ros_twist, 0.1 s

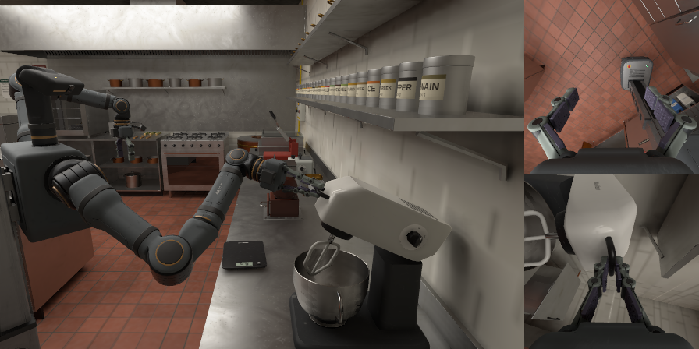R 504 -599 1307, 32 -92 -20, 15 -16 98, 10. L 402 338 1263, 0 0 -100, 0 -100 0, 106. Camera -146 -1065 1546, 68 69 -25, 71 -70 0

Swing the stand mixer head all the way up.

right_twist: {linear: {x: 0.075, y: -0.071, z: 0.118}, angular: {x: 0.41, y: 0.29, z: 0.05}}
right_gripper: {position: 0.001}
left_twist: {linear: {x: 0.000, y: 0.000, z: 0.000}, angular: {x: 0.00, y: 0.00, z: 0.00}}
left_gripper: {position: 0.106}
